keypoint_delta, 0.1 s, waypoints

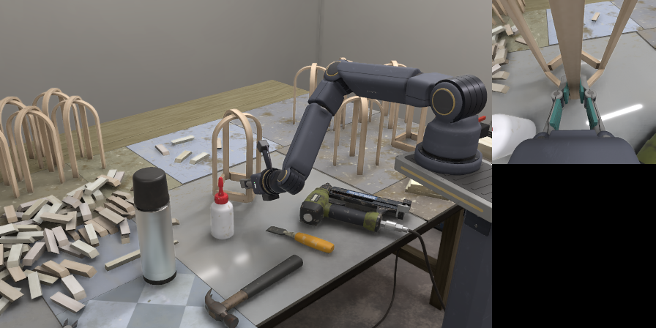R -1 647 1223, -43 43 79, 88 0 48, 16. Camera 736, -1 44 90, 100 1 0

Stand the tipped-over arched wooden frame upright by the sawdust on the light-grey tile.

R499519502516510504489510489
